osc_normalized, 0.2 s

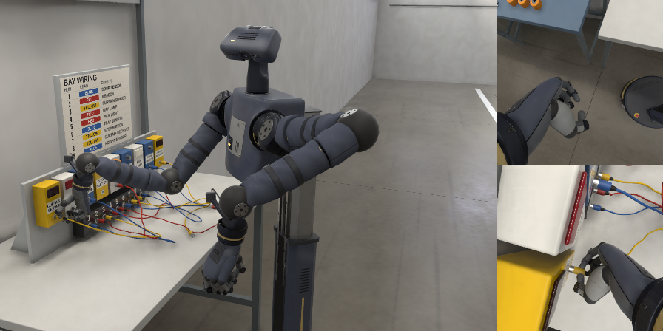R 665 -185 143, 75 19 -64, -50 -47 -73, 2, tips 16 35 105, 18 58 108, 7 46 62, -10 43 56, -22 42 51. L 308 492 210, -49 -22 -84, -84 -12 53, 10, tips 17 -29 107, 17 -65 108, 7 -43 74, -10 -40 66, -21 -39 59. Base. Camera 653 1449 803, -36 -89 -29, -93 37 2

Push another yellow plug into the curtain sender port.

[-0.009, 0.005, -0.001, 0.000, 0.000, 0.000, 1.00, -0.009, -0.025, 0.021, -0.006, 0.020, 0.019, 0.000, 0.000, 0.000, 0.000, 0.000, 0.000, 0.000, 0.000, 0.000, 0.000, 0.000, 0.000, 0.000, 0.000, 0.000, 0.78, 0.000, 0.000, 0.000, 0.000, 0.000, 0.000, 0.000, 0.000, 0.000, 0.000, 0.000, 0.000, 0.000, 0.000, 0.000, 0.000, 0.000, 0.000]
